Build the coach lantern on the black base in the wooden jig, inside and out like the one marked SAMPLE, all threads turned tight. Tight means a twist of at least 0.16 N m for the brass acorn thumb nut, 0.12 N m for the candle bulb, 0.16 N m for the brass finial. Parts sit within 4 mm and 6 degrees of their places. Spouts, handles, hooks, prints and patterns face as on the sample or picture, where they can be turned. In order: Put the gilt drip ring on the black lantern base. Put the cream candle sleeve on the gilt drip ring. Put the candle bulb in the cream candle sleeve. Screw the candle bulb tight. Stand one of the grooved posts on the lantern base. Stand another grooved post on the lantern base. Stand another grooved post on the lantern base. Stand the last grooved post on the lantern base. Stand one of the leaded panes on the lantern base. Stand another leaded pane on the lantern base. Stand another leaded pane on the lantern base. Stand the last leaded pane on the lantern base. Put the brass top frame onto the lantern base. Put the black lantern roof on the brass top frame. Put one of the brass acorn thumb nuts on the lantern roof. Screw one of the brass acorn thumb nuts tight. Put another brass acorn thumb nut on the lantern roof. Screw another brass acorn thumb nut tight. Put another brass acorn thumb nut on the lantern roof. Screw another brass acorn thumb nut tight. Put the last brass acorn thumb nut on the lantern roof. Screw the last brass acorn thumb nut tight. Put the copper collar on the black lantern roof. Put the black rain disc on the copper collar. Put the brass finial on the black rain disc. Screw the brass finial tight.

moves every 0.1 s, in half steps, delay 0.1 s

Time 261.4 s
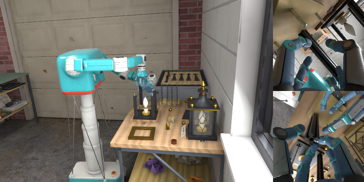C517 R505620659500600500593500464059t500459623i508500623m500531623r492500623e469562596 L509642670465539415592500462040t500527623i526500623m500473623r436500621e464613750

L495492493506500499500
L495492493505500497500
L494490491505500497500
L494492491505500497500
R496498501 L495492493505500497500
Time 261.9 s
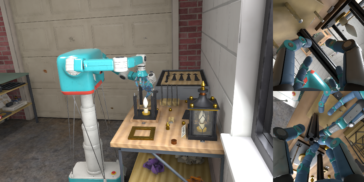C517 R505620659500600500593500464059t500459623i507500623m500531623r493500623e469562596 L508641669466543417592500462040t500527623i526500623m500473623r436500621e464613751

L495492497504500499500
L498494498
hold
hold
R492498502 L490496502
